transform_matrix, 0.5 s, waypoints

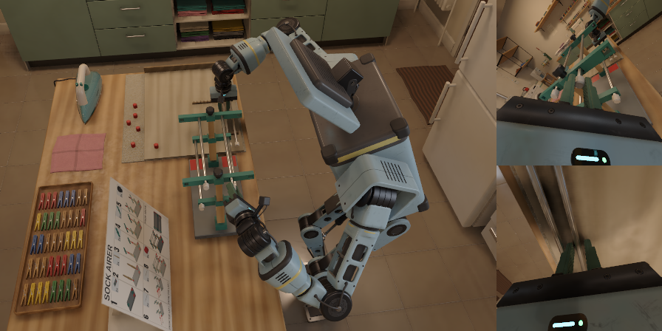R 426 -491 24, 0 1 -100, 100 3 0, 21. L 451 130 271, 18 -98 -11, -58 -1 -82, 17. Base. Camera 532 995 1384, -9 -65 -76, -99 12 2
right matrix: -0.031 1.000 -0.003 0.426 0.999 0.031 0.008 -0.491 0.008 -0.002 -1.000 0.024; gripper: 0.021
left matrix: -0.797 -0.576 0.183 0.451 -0.214 -0.015 -0.977 0.130 0.565 -0.818 -0.111 0.271; gripper: 0.017
base: 0.000 0.000 0.000

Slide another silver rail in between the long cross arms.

right matrix: -0.031 1.000 -0.003 0.426 0.999 0.031 0.008 -0.491 0.008 -0.002 -1.000 0.025
left matrix: -0.797 -0.575 0.184 0.452 -0.213 -0.018 -0.977 0.117 0.565 -0.818 -0.108 0.271; gripper: 0.000
